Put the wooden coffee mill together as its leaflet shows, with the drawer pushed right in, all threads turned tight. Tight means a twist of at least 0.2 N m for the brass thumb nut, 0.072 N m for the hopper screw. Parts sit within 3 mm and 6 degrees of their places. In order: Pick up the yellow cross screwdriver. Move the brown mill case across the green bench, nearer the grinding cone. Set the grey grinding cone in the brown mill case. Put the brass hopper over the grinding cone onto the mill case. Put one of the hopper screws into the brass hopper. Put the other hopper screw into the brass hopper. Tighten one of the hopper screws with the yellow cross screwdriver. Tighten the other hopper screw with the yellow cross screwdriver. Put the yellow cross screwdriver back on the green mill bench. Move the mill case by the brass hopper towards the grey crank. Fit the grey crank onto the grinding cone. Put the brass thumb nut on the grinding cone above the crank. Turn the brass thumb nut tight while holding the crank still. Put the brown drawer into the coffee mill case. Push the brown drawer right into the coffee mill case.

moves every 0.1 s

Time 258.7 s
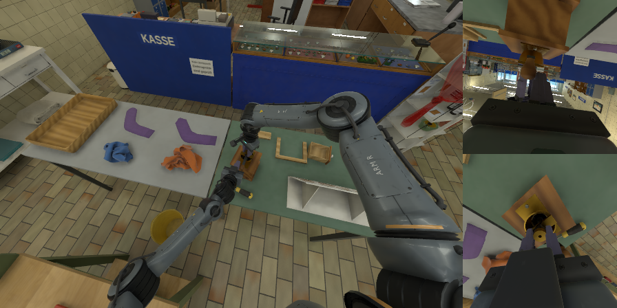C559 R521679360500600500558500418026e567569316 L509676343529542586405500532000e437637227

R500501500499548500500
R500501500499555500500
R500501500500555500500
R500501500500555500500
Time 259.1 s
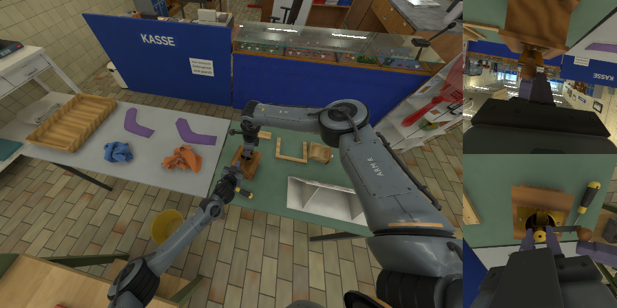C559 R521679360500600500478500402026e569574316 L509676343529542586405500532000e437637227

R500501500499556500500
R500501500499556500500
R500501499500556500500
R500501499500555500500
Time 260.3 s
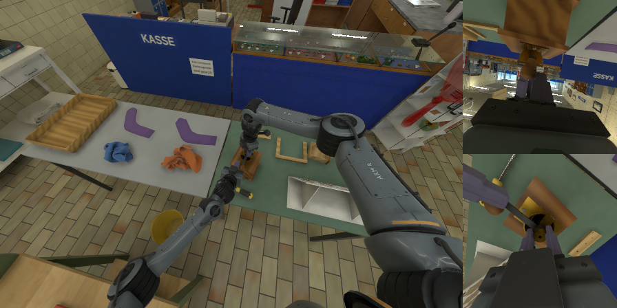C559 R521679360500600500465500594025e572583315 L509676344529542586405500532000e437636227

R501501500499557500500
R501501500499556500500
R501501500499555499500
R500501500500555499500e498501499
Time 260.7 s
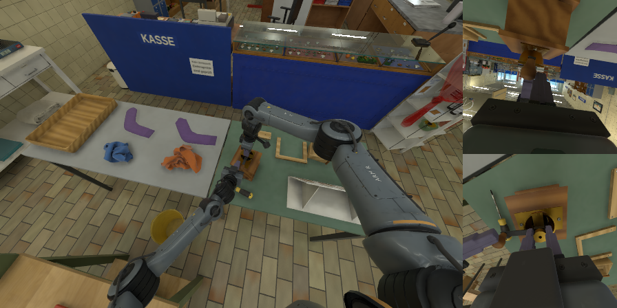C559 R521679360500600500548500588025e572588314 L509676343529542586405500532000e437637227

R500501500500555500500
R500501500500556500500e500499500
R500501499500556500500
R500501499500555500500e501499500
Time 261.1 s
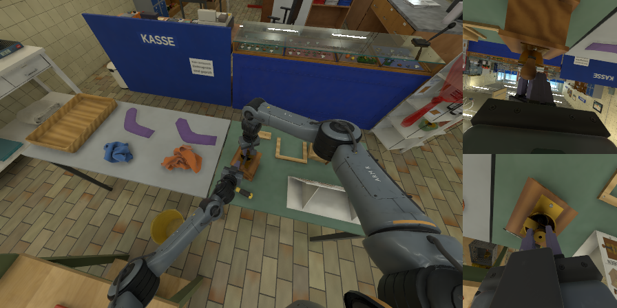C559 R521679360500600500598500521025e572588314 L509676343529542586405500532000e437637227

R500501499500551500500
R500501500500532500500
hold
hold
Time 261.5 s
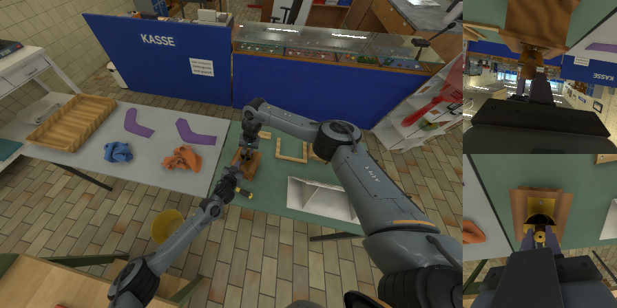C559 R521679360500600500598500482024e572589314 L509676343529542586405500532000e437637227

R500501500500500500500
R500501499500500500511
hold
hold
hold
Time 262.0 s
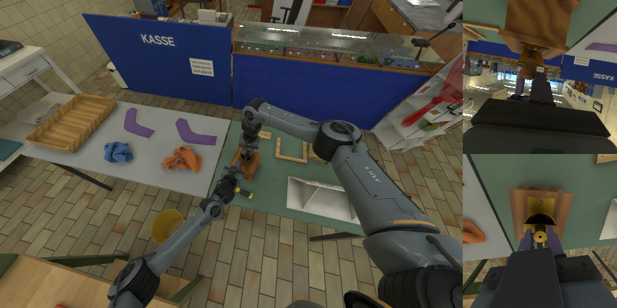C559 R521679360500600500598500482035e573589314 L509676343529542586405500532000e437637227

hold
hold
R499499501500496500500
R499499501500477500500
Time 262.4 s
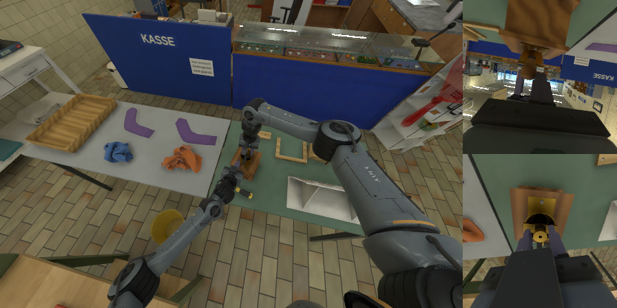C559 R521679360500600500599500485035e572589314 L509676343529542586405500532000e437637227

R500500500500456501500
R500500500500447501500e501489502
R501500500500446500500
R499499500500445500500
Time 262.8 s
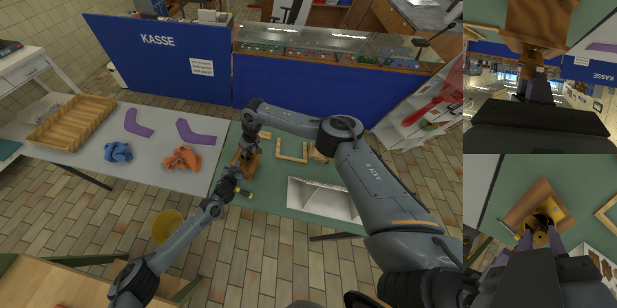C559 R521679360500600500576501565035e572585315 L509676343529542586405500532000e437637227

R500500500500445500500
R500500500500446500500
R500500500500445500500e497488501
R500500500500445500500
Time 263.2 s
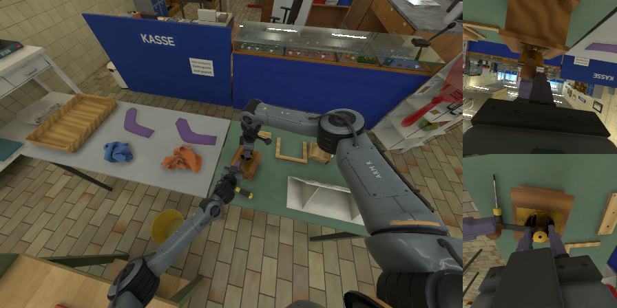C559 R521679360500600499502501600035e571581315 L509676343529542586405500532000e437637227

R500500500500446500500
R500500500500446501500e497486501
R500500500500445501500
R500500500501445500500
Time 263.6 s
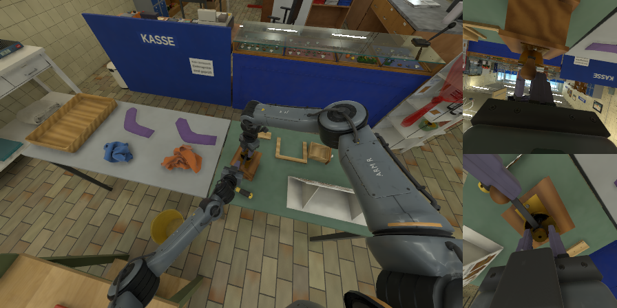C559 R521679360500600499427500568035e569575316 L509676343529542586405500532000e437637227

R500500500501446500500
R500500500500446500500e497495500
R500499500500445500500
R500500500500445500500e499499500
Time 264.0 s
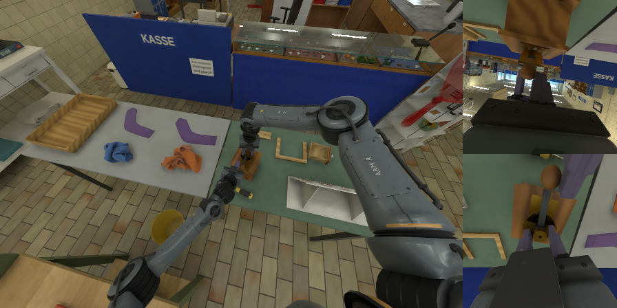C559 R521679360500600500401500490035e568572316 L509676343529542586405500532000e437637227

R500500500500446500500e501503500
R501500500500446500500e502502499
R500500500500445501500e501499501
R500500500500445501500e501499501
